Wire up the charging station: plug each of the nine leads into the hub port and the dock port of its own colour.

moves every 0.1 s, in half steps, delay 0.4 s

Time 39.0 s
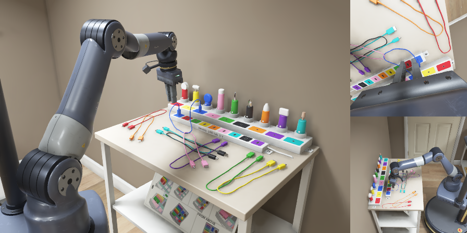C522 R494594527512599510435500576018e450523447

R478498494509464495500
R478498494509464495500
R479498495510462496500
R479498495510462496500
R480498494509462497500
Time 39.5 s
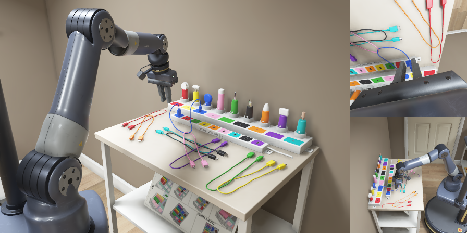C522 R489594526514597522415500553018e445517439

R480498494510462499500
R480498494510462499500
R479498495508462500500
R479500495508464500500
R479498495507462502500
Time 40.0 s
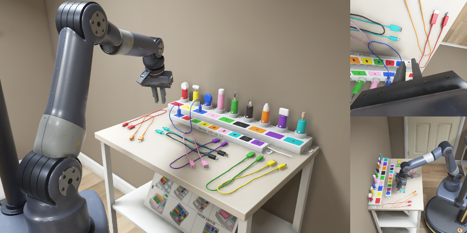C522 R483594525507594533402500520018e443514433

R479498495507462502500
R479498495507462502500
R479498495507462502500
R479498495506462503500
R480500496504462502500
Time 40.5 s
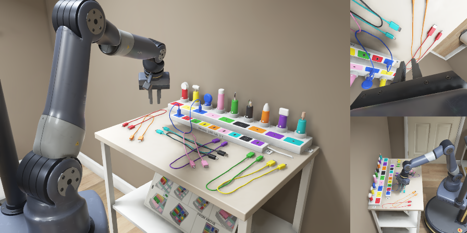C522 R477594524492591541402500481018e444513431

R479500495504460502500
R479500495503460503500
R479498495503462503500
R480498496503462503500
R477500496503462503500
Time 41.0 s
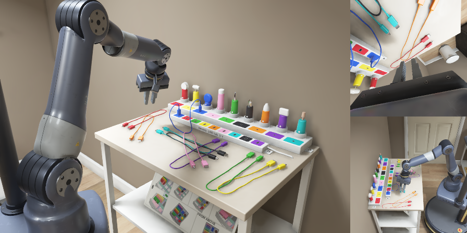C522 R471594523476588540415500448018e445514432

R477500496503462503500
R477500496503460503500
R480500496501462501500
R479500498501462501500
R479500498500462503500
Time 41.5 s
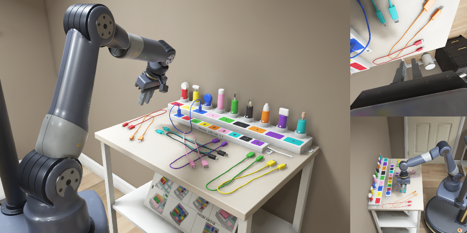C522 R466594523462587532436500423018e448517437

R479502498499462501500
R479502498500462500500
R477504496500460500500
R479504498501462501500
R479504501500462500500
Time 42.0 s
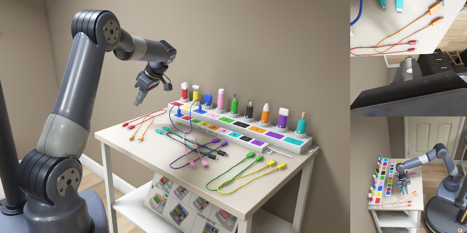C522 R460595523452586516468500405018e450521444

R480504499500460500500
R480506499500460500500
R482508501500462500500
R483510502501462499500
R484514504501462499500
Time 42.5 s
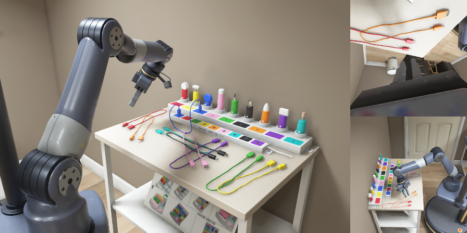C522 R455596523449586498504500400018e450526451

R487516504501462499500
R490518504501462499500
R493518504501462499500
R496516504501464499500
R499510501501478499500
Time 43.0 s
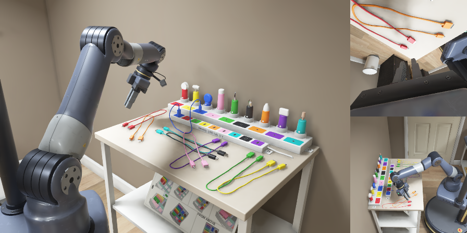C522 R450599524454587480540500408018e448532459

hold
hold
R500498497500500500500
R499498499500498500500
R497506500500484500500
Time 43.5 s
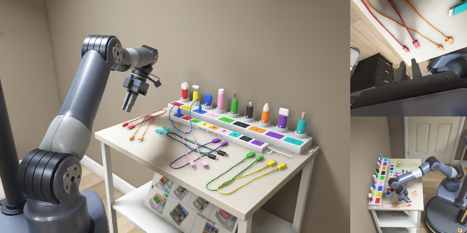C522 R449603525462587469564500423018e446537464

R499516501501468499500
R499520501501462499500
R500516500501464499500
R500512500501472499500
R500508497501480499500
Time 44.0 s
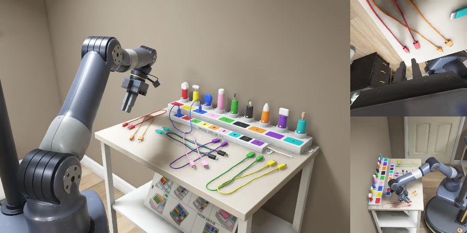C522 R449606526468588464575500434018e445539467

R500504497501488499500
hold
R499498499500498500500
hold
hold
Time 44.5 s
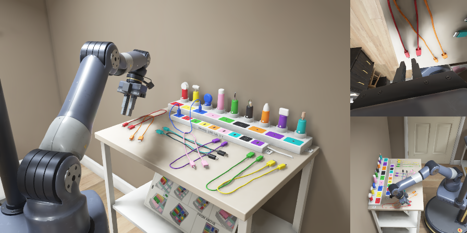C522 R449608526476588460587500450018e443542469

hold
R497520494
R493540490
R495540491501500499500
R499528496
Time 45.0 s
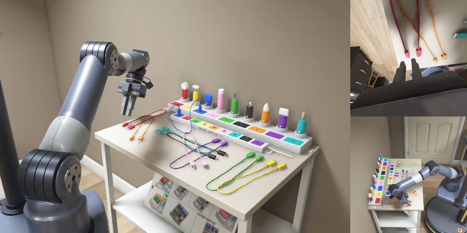C522 R449609526477588459587500451018e443542469

R500518497
R500512497
hold
R500500500
R500498500500500500482
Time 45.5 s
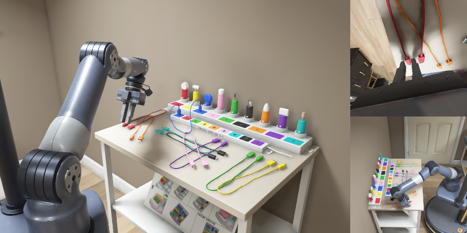C522 R448617525477589460587500451018e442542470

hold
hold
hold
hold
hold
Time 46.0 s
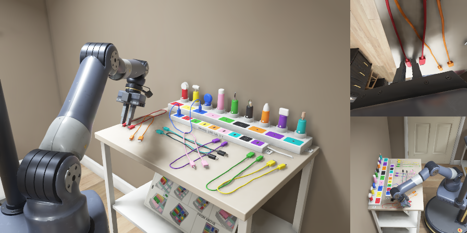C522 R448618525477589459587500451018e443543470

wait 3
R500494497
R500486497
R499476499
R499472499
R500480497
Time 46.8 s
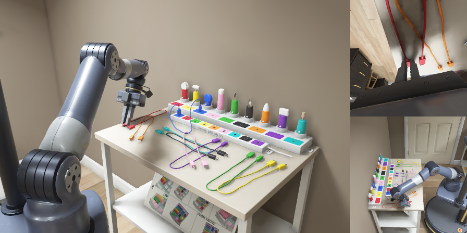C522 R448617525477589460587500451011e443543470

hold
hold
hold
R500488500501502499500
R503476503506504497500
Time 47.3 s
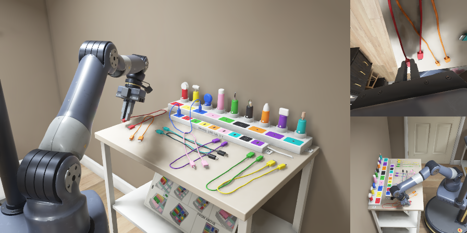C522 R448613525477589460587500451011e442541469

R512464510514510492500
R526460519523514487500
R537468528526516484500
R541480535528514480500
R544488538529512478500
R544490538529512478500
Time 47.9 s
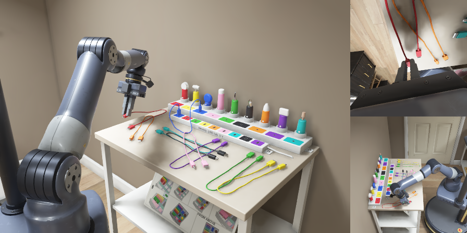C522 R452605528481594472583500444011e442536465

R545492537528510477500
R547490539529510476500
R545488537529508476500
R545486537526508476500
R544484536526508476500
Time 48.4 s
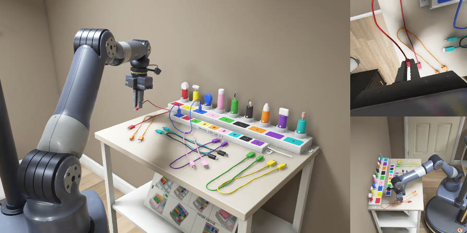C522 R464603539499600499576500435011e443531460

R544484538528508474500
R544484538526506473500
R544486538526506473500
R545488537526506473500
R545488537526506473500
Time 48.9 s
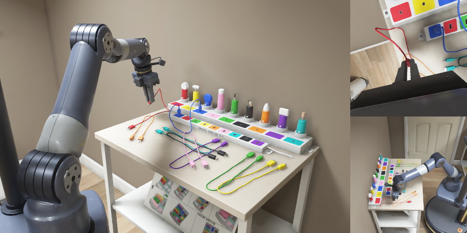C522 R476599549523595523570500429011e442528457

R545490537525506474500
R544494538524506473500
R545498537525506471500
R542504537525506471500
R538516533524506473500
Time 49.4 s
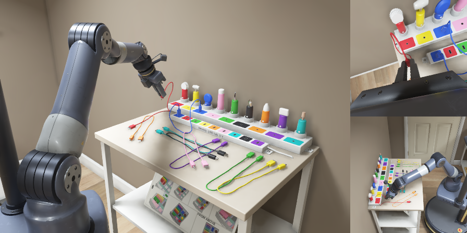C522 R489597560547578541566500425011e441528457

R530526527522504474500
R518524513518504478500
R507520505513502485500
R503508500507502490500
R501504499
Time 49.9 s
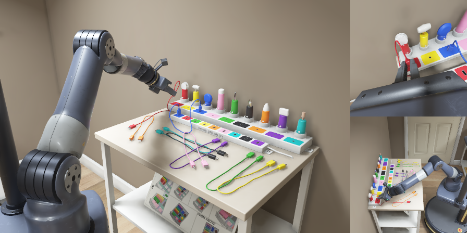C522 R499600569565556551562500422011e442534463

R500498497501500499500
R500498497
hold
hold
R504502496
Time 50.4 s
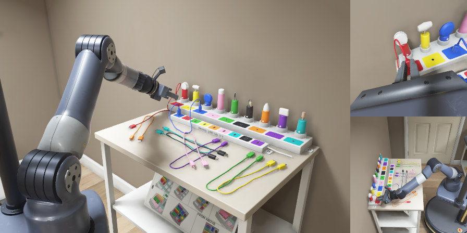C522 R500603569569547554561500421011e441537465

R506506495503500500500
R504508496
R503508497
R500510497
R500512497
R499518499
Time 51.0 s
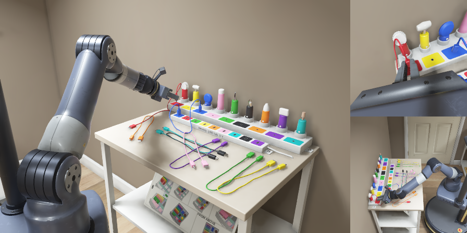C522 R501604569569547555561501421011e442537465

R499524496
R499530496
R499534496
R500534497
hold
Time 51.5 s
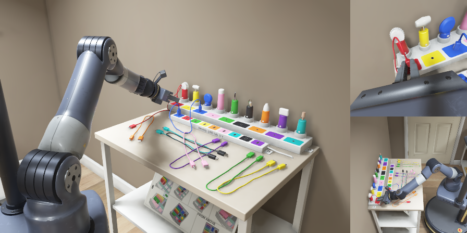C522 R501607569570546555561501421011e442538467

hold
R500512497
R500500497496500504512
R500498497
hold
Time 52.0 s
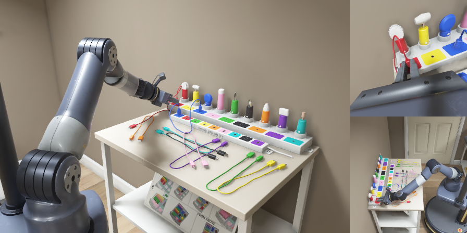C522 R501608569571544555561501421011e442539467

hold
hold
hold
R481484482
R466472472
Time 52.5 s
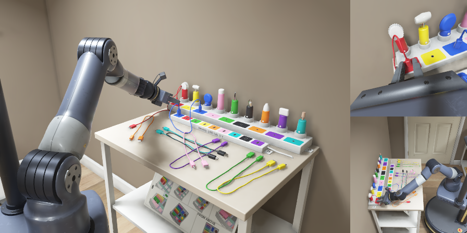C522 R501608569570546555561501421023e442539467

R470472476499502501500
R485482487497506503500
R493480490495518507500
R495474486494528511500
R495472483492532515500
